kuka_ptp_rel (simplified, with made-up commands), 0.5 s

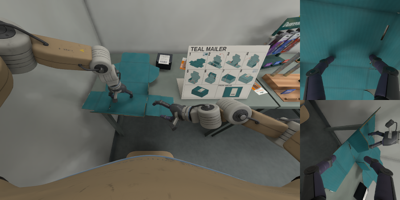R joints 38 41 -61 131 -41 -41 76, 341 -48 68, 43 67 -61, 37 49 79, 71, tips 0 -44 146, 0 44 147. L joints 100 13 -123 88 -56 -2 78, 467 170 19, 22 0 -98, -6 100 -1, 91, tips 0 58 146, 0 -49 147. Torso joints 517. Base. Head 0 55. Camera 90 -2 526, 57 0 -82, 0 -100 0

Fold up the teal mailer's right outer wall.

R: PTP_REL {A1 -17.11, A2 -6.20, A3 0.33, A4 -9.06, A5 28.47, A6 0.55, A7 -36.52}
R: GRIP(72.7)
R: SET_thumb({thumb_x 0.0, thumb_y -1.1, thumb_z 0.0})
L: PTP_REL {A1 -0.08, A2 -0.07, A3 -0.05, A4 -0.30, A5 0.06, A6 0.15, A7 -0.18}
L: GRIP(103.7)
